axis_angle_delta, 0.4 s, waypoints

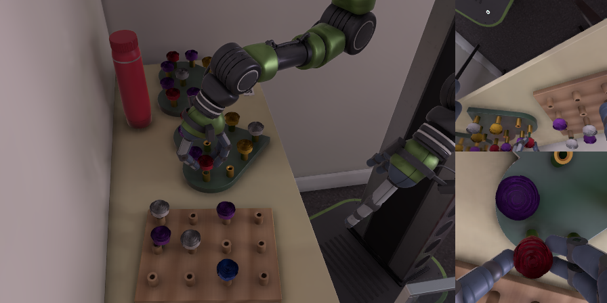R 483 -162 79, 0 0 -100, -100 9 0, 27, tips 0 -22 145, 12 22 146, -12 22 146. L 298 118 165, 21 -37 -91, 86 50 0, 126, tips 0 75 145, 12 -74 147, -12 -74 147. Base. Camera 746 409 744, -34 -61 -71, -87 49 0

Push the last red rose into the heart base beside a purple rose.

right position: 0.0 0.0 -1.8; gripper: 1.1; thumb: 0.0 0.4 -0.1; index: 0.0 -0.4 -0.1; middle: 0.0 -0.1 0.0
left position: 0.0 0.1 0.0
base: 0.0 0.0 0.0
